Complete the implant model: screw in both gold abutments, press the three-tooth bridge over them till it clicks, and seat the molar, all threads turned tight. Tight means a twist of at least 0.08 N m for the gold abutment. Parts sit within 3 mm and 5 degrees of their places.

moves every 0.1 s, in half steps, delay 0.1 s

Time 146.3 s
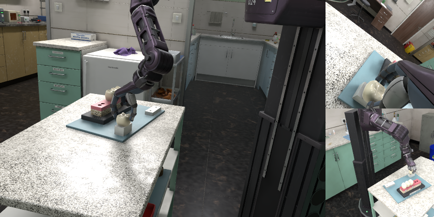C520 R474578436501600500410501544038t513514604i520564605m505564605r491534555l482533550e482487471

Rt500504500i500495500m500495500
Rt500504500i500498500m501500500
Rt500505499i500498499m500497499
Rt501514497i499494498m500493497r500500498l500501498
Rt502521494i499489497m500489496l501500498
R501488498t502521495r500500497l501500498
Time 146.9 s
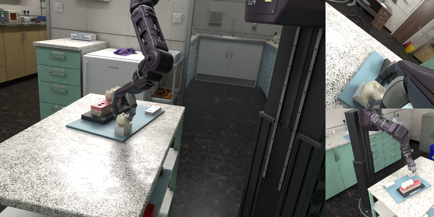C520 R474578436501600500410501544031t513517604i520561605m505561605r491534554l482533549e482487471

R501470498t502521495i499488498m500488497l501500498
R501448498r500500498e488452499
R503430500t502521494r500500498l500500498e486430492
R495428506502498501500t502522494r500500498l500500498e488426506
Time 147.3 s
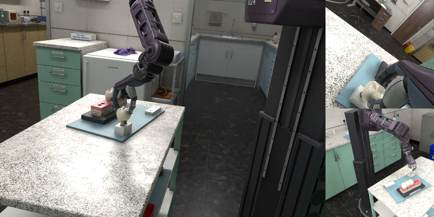C520 R474569436500600499410501543030t513517604i520559605m506560605r492534552l482533546e480479471

R484436518e495440526
R467460540501496498500m499489496r500500498l500501498e502458547
R448482559500496500500e507468570
R435498574500494500500e519498594
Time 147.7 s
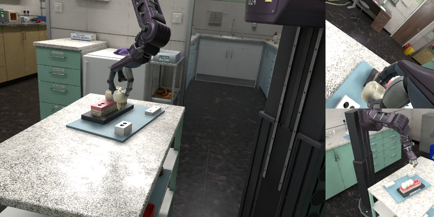C520 R469560441501600500409501541030t513517604i520559605m506560605r492533549l482534544e479470477

R430504580500494500500r500501499l500501499e530518607
R437504575e534526595
R450504560502496501500e533526577
R464506541e526526552
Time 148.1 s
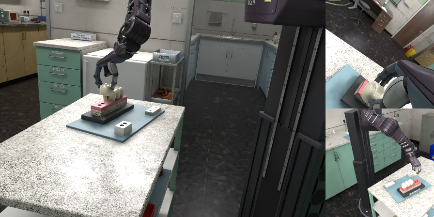C520 R456561457501600500408501539030t513517604i520559605m505560605r492534548l482535543e484472496

R480512523r500501499
R494514508
hold
hold
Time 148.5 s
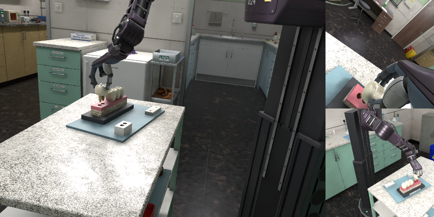C520 R452563461501600501407501538030t513517604i520559605m505560605r492535548l482535543e488476502

hold
R500502500498506499500
R497506500497512498500
R498512499
R501516498498504499500
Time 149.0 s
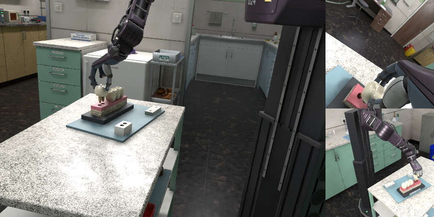C520 R451564462502600499409502542030t513517604i520559605m505560605r492535547l482535543e487477501

R503520500
R503520500e503518500
R501518498e506526502
R501518498
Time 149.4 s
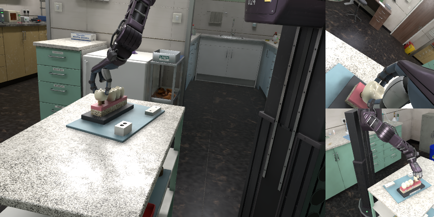C520 R451569462502600499410503543030t513517604i520559605m505560605r492535547l482535543e488481501

R503514500
R501512498
R501510498
R501508498
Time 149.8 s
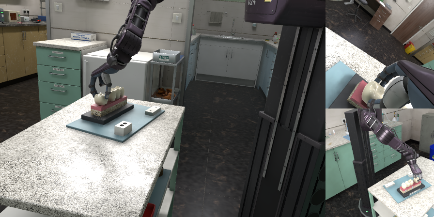C520 R451572462502600499410503543030t513517604i520559605m505560605r492535547l482535543e488483500

hold
R501504498
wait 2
Rt501512498i499495499m500495499
R501502498t500499500i500499500m500499500
R501500498t500498500i500502500m500502500
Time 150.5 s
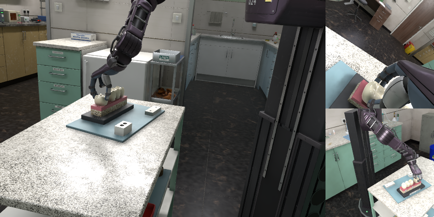C520 R451572462502600499410502543031t513516605i520559605m505560605r492535547l482535543e488483500

R503494500t500496500i500504500m500504500
R503480500t500492500i500512500m500511500r500500501l500500501
R503464500t500483500i500519500m500518500r500500503l500499503
R506444499t500487500i500515500r500499503l500499502
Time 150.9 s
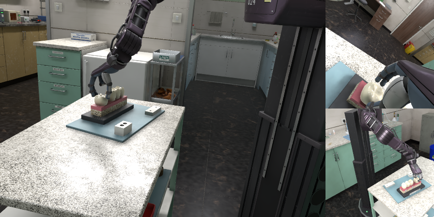C520 R451569462502600499410502543052t512507605i520571606m505571605r492535549l482535544e489481502

R510428500m500508500r500499505l501499504
R524418505l500500503e514452538
R539416512r500500504
R546424515r500500502l500500501
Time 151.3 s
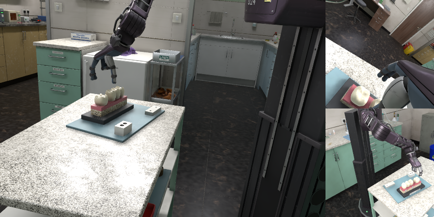C520 R455553463502600498410502543067t512499605i520579605m505579605r492534554l482534548e491473509

R546436512r500500502l501499502
R536452509
R525468506e512482517
R513484502e505486506
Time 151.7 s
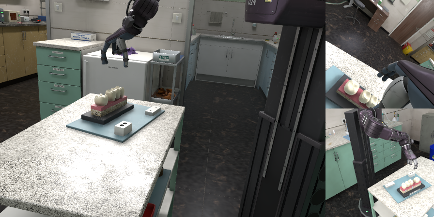C520 R463542466502600498410502543068t512499605i520579605m505579605r492534556l482533550e496468516

hold
hold
hold
hold
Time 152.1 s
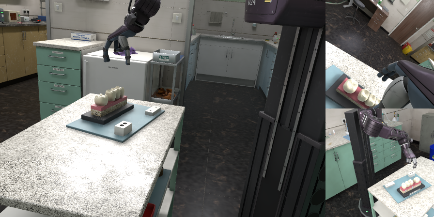C520 R463542466502600499410502543068t512499605i520579605m505579605r492534556l482533550e496467516

hold
hold
hold
hold
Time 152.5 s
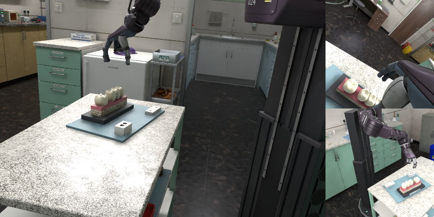C520 R463542466502600499410503543068t512499605i520579605m505579605r492534556l482533550e496467516

hold
hold
hold
hold
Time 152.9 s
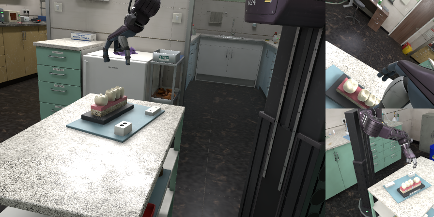C520 R463542466502600499410503543068t512499605i520579605m505579605r492534556l482533550e496467516

done
